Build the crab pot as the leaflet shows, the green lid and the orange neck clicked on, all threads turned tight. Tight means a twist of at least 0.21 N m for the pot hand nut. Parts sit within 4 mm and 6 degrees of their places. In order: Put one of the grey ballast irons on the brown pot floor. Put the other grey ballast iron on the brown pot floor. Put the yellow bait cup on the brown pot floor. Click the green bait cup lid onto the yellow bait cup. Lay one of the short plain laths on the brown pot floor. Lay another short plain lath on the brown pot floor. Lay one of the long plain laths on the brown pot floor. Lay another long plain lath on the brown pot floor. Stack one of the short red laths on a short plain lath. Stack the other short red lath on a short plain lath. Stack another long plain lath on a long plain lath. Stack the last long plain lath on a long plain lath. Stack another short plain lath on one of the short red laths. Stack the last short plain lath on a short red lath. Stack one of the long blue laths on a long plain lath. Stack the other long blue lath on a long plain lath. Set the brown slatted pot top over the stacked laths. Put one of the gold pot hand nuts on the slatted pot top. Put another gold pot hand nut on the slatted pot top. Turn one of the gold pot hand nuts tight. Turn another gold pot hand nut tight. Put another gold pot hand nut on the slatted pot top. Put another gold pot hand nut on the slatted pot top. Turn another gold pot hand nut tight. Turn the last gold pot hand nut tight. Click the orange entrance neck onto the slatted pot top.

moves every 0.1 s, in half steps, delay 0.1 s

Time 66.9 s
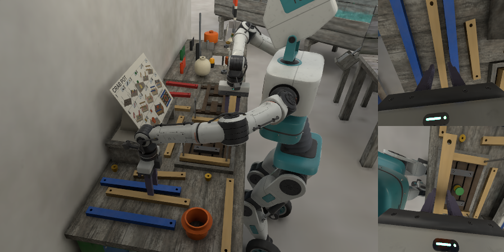C535 R549676516500600500402500519031e569599588 L463708437500600500519500598043e533620418

hold
L499500502500500500500
hold
hold
R500506500
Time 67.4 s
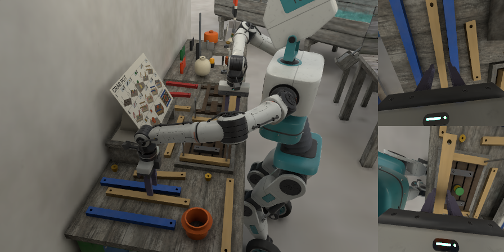C535 R549676516500600500402500519031e569599588 L463708437500600500519500598043e533620419

R500512500
R500514500
R500514500
R500514500
R500514500
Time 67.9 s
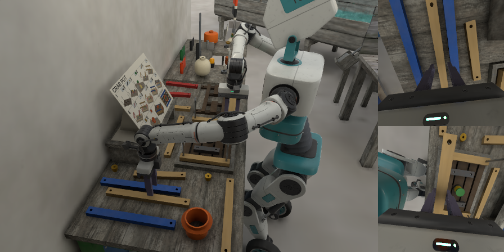C535 R549679516500600500402500519031e568601588 L463708437500600500519500598043e533620419

hold
hold
hold
R502506501
R501516503
R499520502
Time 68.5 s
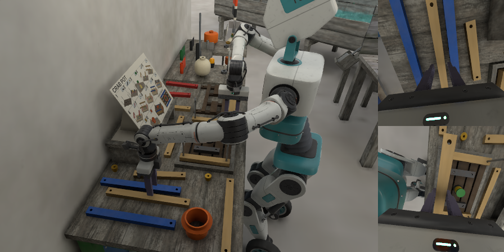C535 R549681516500600500402500519031e567602588 L463708437500600500519500598043e533620419

R500518500
R501512498
hold
hold
hold
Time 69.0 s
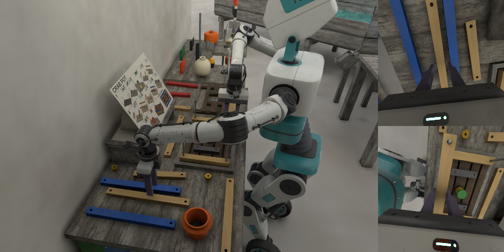C535 R549685516500600500402500519031e567603588 L463708437500600500519500598043e533620419

R499512502 L501512498501500512500
R499530502 L498526499503500521500
R501556498 L497544501504500524500
R500578500e480556500 L497556501504500520500
R500588500e478570501 L498552499504500511500
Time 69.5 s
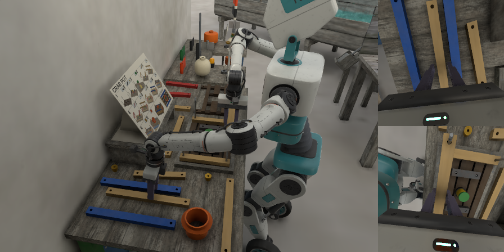C535 R549697516500600500402500519031e564611587 L463717437484599503519500598043e541626411

R500584500e481574502 L500538500
R500562500e488556501 L500520500499500502500
R500538500
R500516500
hold
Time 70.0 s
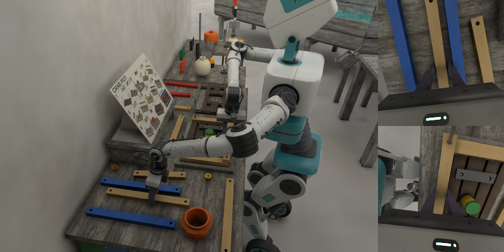C535 R549711516500600500402500519031e561622587 L463722437482598503519500598043e540627411

hold
R502502501500500500515 L500500500501500498474
hold
L500500500500500500500
hold
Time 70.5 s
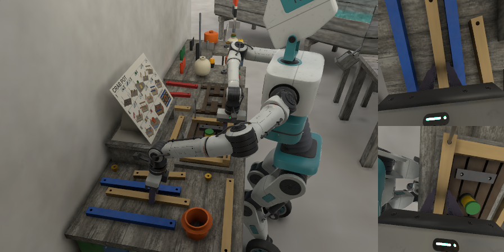C535 R549711516500600500402500519046e561623587 L463722437483598503519500598031e540627412

hold
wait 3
R499482502 L500484500
R500462504 L502464501
R507436519 L506434505
R516414538 L516410509
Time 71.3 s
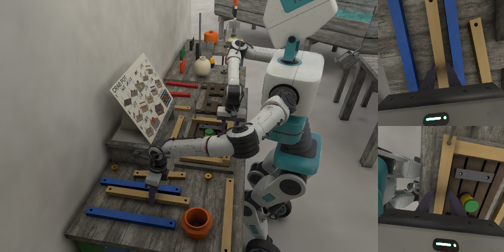C535 R549706517500600500402500519046e562618590 L463717437483598503519500598031e543627409

R524408559 L537400521
R530414575 L558402531
R535424588 L571412541
R538434596 L577420548
R539444603 L579426553499502497500
